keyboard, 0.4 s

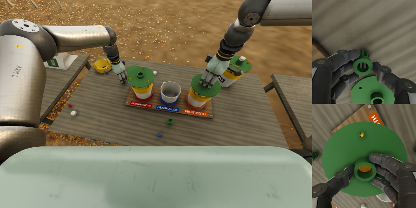R 269 416 370, -1 100 -2, -64 -2 -76, 33, tips 0 -25 145, 23 17 145, 0 26 147, -23 18 145. L -249 571 542, -1 100 0, -67 -1 74, 28, tips 0 22 145, 23 -16 146, 0 -24 147, -23 -15 145. Base. Head 0 60. Camera 627, 0 87 50, 100 0 0

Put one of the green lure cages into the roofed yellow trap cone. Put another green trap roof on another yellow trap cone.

R> r1 z3 thumb 0 -6 1 index 0 1 0 middle 0 10 2 ring 0 1 0 L> d2 r43 s1 x15
